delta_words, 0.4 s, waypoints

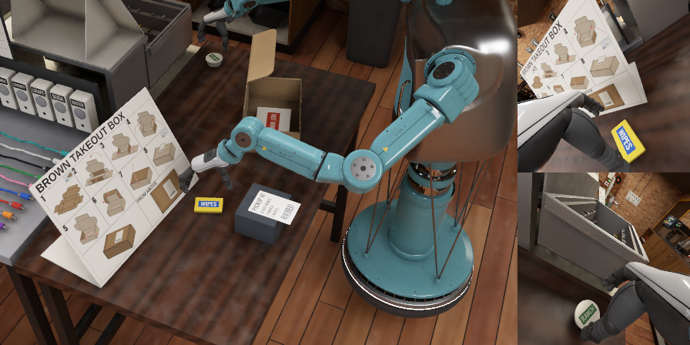R -129 1218 1823, -8 99 -12, -83 0 55, 79, tips 15 0 125, 21 94 126, 4 94 125. L -110 1220 1171, 0 100 0, 100 0 0, 96, tips 16 9 124, 21 -102 125, 4 -103 125. Base. Camera 2078, 1 71 71, 100 -2 0

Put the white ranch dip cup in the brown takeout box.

R right 1 down 52 close 2t501502500i500498499m500497500 L right 0 close 1t500500500i500499500m500499500 B500500500
